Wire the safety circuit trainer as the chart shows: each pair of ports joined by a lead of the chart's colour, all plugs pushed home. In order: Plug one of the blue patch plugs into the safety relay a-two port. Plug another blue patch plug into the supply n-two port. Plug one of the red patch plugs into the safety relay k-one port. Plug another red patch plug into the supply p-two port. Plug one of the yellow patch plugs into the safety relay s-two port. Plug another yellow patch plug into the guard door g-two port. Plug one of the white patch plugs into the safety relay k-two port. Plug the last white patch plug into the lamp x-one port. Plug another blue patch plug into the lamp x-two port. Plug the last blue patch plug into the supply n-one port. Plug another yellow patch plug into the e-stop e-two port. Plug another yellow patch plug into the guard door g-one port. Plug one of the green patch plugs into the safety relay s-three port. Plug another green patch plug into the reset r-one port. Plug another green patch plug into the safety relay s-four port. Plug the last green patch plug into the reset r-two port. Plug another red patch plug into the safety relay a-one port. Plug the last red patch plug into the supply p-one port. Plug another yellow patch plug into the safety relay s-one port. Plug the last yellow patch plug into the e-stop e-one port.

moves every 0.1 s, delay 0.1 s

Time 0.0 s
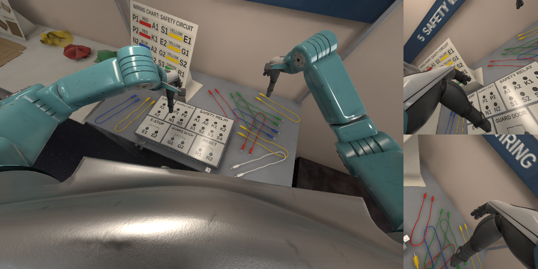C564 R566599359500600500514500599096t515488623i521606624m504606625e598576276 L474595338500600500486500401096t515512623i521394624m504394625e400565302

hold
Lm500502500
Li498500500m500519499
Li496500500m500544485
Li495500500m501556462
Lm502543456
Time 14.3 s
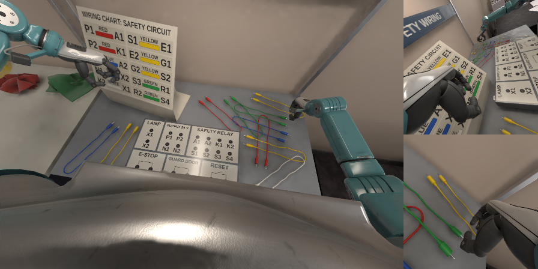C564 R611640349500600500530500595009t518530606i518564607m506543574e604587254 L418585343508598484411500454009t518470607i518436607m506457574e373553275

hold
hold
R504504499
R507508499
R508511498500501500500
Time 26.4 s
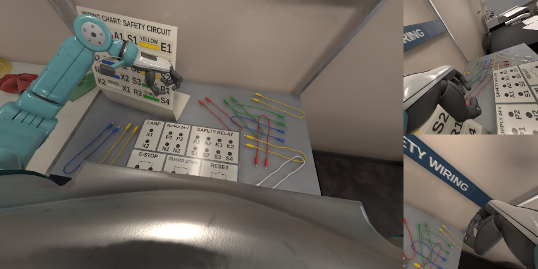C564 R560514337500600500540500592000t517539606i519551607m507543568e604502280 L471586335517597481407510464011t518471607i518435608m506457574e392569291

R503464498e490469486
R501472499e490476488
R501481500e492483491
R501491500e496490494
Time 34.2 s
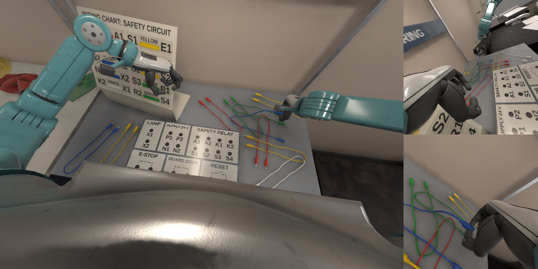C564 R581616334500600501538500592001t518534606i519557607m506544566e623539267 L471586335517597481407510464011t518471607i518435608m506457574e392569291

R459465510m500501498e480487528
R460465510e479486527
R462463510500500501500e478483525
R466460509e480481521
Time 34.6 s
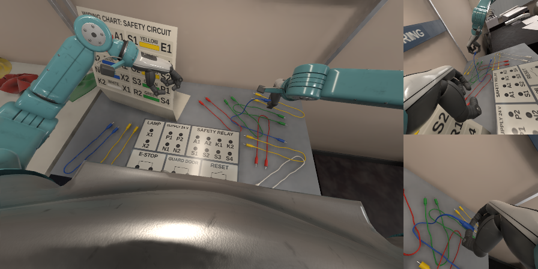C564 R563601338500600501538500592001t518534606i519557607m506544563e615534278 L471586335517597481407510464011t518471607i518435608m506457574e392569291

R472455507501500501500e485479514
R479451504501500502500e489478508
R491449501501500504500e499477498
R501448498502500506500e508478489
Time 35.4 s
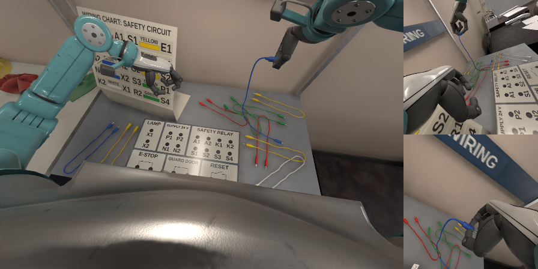C564 R552560340488599505539500592001t518534606i519557607m506545563e613517279 L471586335517597481407510464011t518471607i518435608m506457574e392569292

R509447497504500509500
R508447497503500508500
R507447497502500505500e501482490
R506446498501500503500e497479493
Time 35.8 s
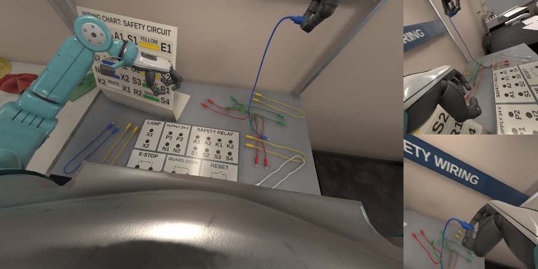C564 R556537339475596511539500592001t518534606i519557607m506545563e617511272 L471586335517597481407510464011t518471607i518435608m506457574e392569291

R505446498501500502500e493478496
R505447498501500502500e491479498
R504453498e489480500
R503460498
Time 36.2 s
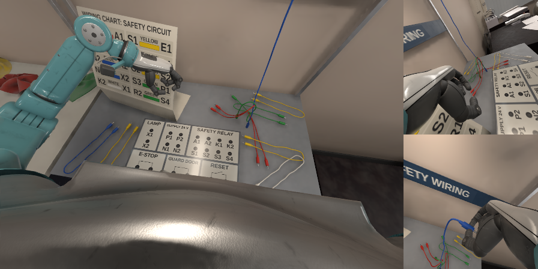C564 R558514338472595512539500592001t518534606i519557607m506545563e614502269 L471586335517597481407510464011t518471607i518435608m506457574e392569291

R502469499
R501477500
R500487500
R501494500
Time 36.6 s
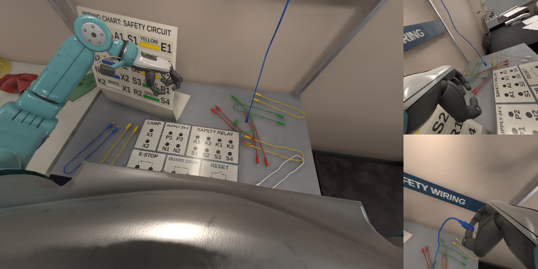C564 R559500337471595512539500592001t518534606i519557607m506545563e610496270 L471586335517597481407510464011t518471607i518435608m506457574e392569291

hold
hold
hold
hold
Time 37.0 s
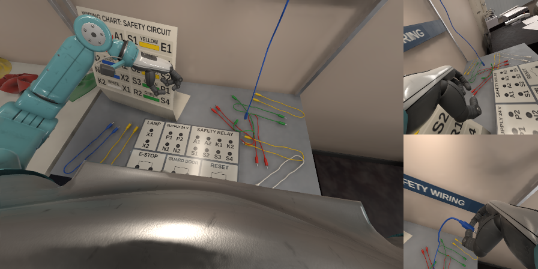C564 R559498337471595512539500592001t518534606i519557607m506545563e609495270 L471586335517597481407510464011t518471607i518435608m506457574e392569291

hold
hold
hold
hold
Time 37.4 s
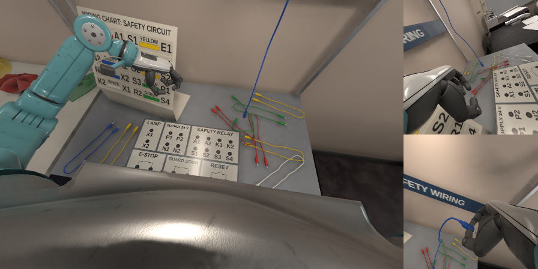C564 R559498337471595512539500592001t518534606i519557607m506545563e609495270 L471586335517597481407510464011t518471607i518435608m506457574e392569291

hold
hold
hold
hold
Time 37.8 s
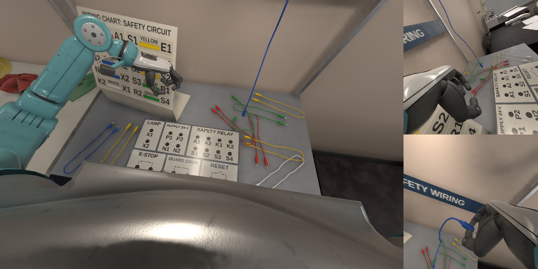C564 R559498337471595512539500592001t518534606i519557607m506545563e609495270 L471586335517597481407510464011t518471607i518435608m506457574e392569291

hold
hold
hold
hold
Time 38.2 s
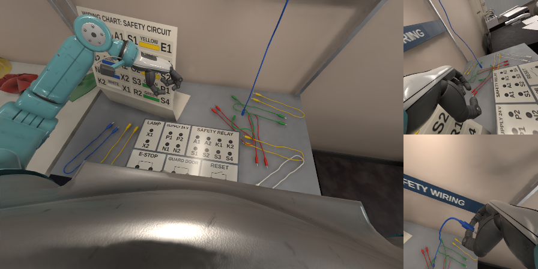C564 R559498337471595512539500592001t518534606i519557607m506545563e609495270 L471586335517597481407510464011t518471607i518435608m506457574e392569291

hold
hold
hold
hold
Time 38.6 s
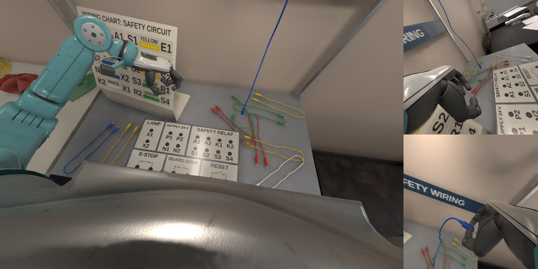C564 R559498337471595512539500592001t518534606i519557607m506545563e609495270 L471586335517597481407510464011t518471607i518435608m506457574e392569291

hold
hold
hold
hold
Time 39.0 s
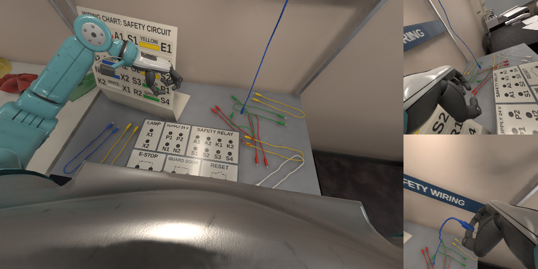C564 R559498337471595512539500592001t518534606i519557607m506545563e609495270 L471586335517597481407510464011t518471607i518435608m506457574e392569291

hold
hold
Rt500506497
hold
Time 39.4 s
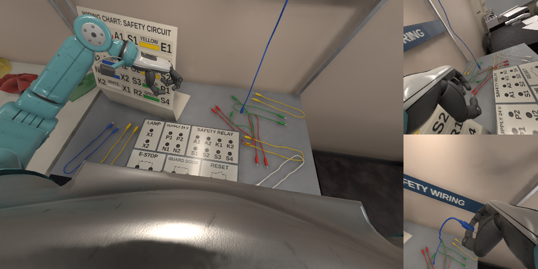C564 R559498337471595512539500592001t518534606i519557607m506545563e609495270 L471586335517597481407510464011t518471607i518435608m506457574e392569291

hold
hold
hold
hold
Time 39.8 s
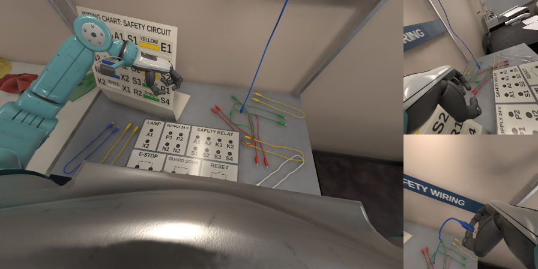C564 R559498337471595512539500592001t517534606i519557607m506545563e609495270 L471586335517597481407510464011t518471607i518435608m506457574e392569291

hold
hold
hold
hold
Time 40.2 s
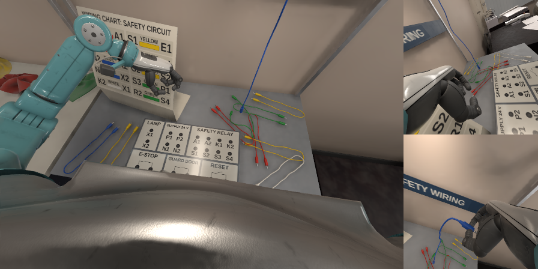C564 R559498337471595512539500592001t517534606i519557607m506545563e609495270 L471586335517597481407510464011t518471607i518435608m506457574e392569291

hold
hold
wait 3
R507501499501498501500 L511499498504499500500
R516502497503495502500 L523498495510498499500
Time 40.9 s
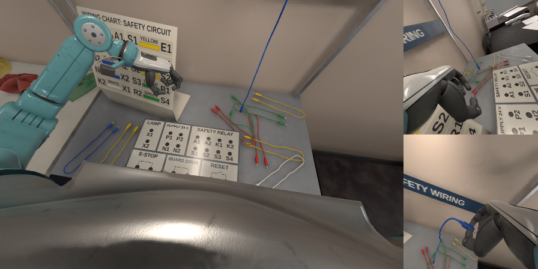C564 R559498337471595512539500592001t517534606i519557607m506545563e609495270 L471586335517597481407510464011t518471607i518435608m506457574e392569291

R529505494505492505500 L536499492514497499500
R538509492506489507500 L543501491517496498500
R541514493506488507500 L546503491518496498500
R539518493506488507500e527531469 L545504491519495498500
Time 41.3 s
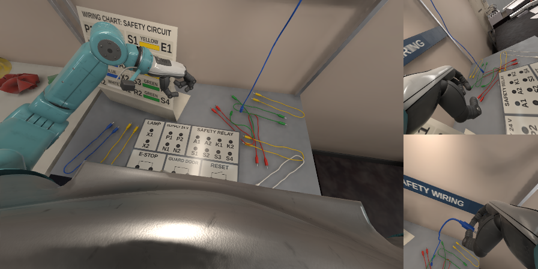C564 R570500335464592515528496596001t517534606i519557607m506545563e619504263 L485586333519598500409518463011t518471607i518435608m506457574e397573293

R536522493506488507500e523530468 L545504491519494498500
R535525493505487508500e519529468 L545504491519494498500
R533527494505487508500 L545506492518494498500
R531529495505488508500 L544507493518493498500
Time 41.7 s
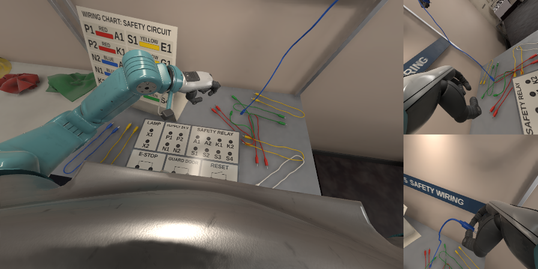C564 R585509332452586515511489599001t517534606i519557607m506545563e629517250 L504588330520594528413530462011t518471607i518435608m506457574e410582294

R528532496504488508500 L544508494518492498500
R526533496504487508500 L542508496517492499500
R522535496504487508500 L532508498514493499500
R519536497503487508500 L521508500510495499500
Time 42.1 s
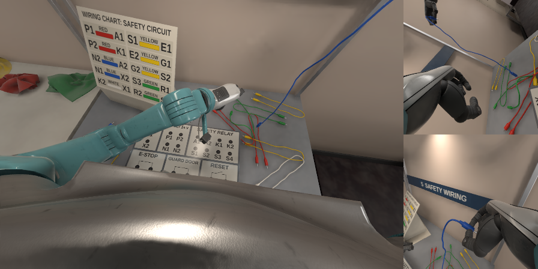C564 R597522330440579510494483598001t517534606i519557607m506545563e633526240 L523590328518583553418542462011t518471607i518435608m506457574e429593289

R513535498502488507500 L510506501
R505534499502489507500 L503503502502499500500
R488534501502491506500
R472535503501492504500
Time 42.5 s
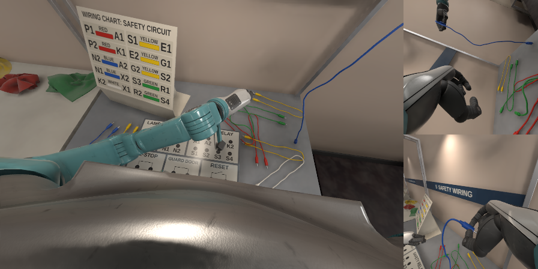C564 R602537329430571501479478595001t517534606i519557607m506545563e633531238 L529592329516578561420546462011t518471607i518435608m506457574e435596286

R462537503501492504500
R460538503501493505500
R460539503501493505500e498509510
R460539503501492505500
